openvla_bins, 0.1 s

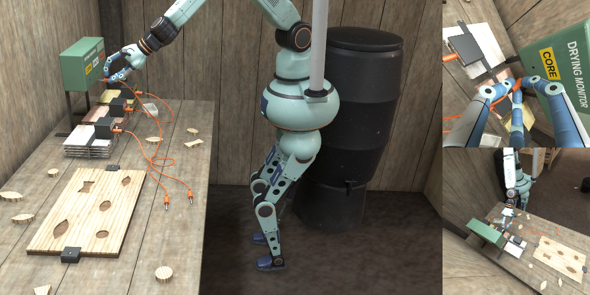R -389 -250 1465, -77 60 22, -42 -73 54, 15, tips 0 -12 151, 16 9 147, -13 10 149. Base. Camera 1529, 3 -88 -47

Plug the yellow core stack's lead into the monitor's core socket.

127 128 128 128 128 128 0 128 128 128 128 128 128 128 128 128 128 128 128
